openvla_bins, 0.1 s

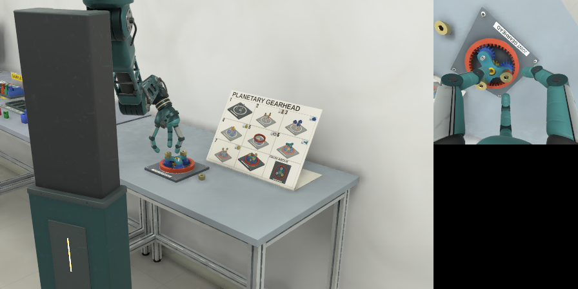R -186 11 1896, -1 94 34, -83 -19 52, 66, tips 0 -42 153, 36 21 152, -34 20 153. Base. Camera 745, 1 -94 -34

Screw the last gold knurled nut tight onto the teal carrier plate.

136 128 122 128 128 128 129 128 128 128 128 128 128 128 128 128 128 128 128
